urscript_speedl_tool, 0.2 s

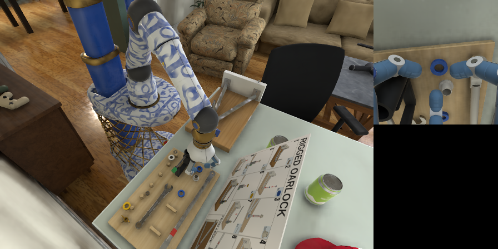R 57 621 359, 0 100 1, 34 1 -94, 38, tips 0 -27 132, 23 14 132, -23 14 132. Base. Camera 1407, 1 74 67, 100 -2 0

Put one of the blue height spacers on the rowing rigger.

speedl(in_tool([-0.001, 0.001, 0.095, 0.00, 0.00, 0.00]), a=5)
rq_move(187)
set_thumb([0.000, 0.000, 0.000])
set_index([0.000, 0.000, 0.000])
set_middle([0.000, 0.000, 0.000])
set_base([0.000, 0.000, 0.00])
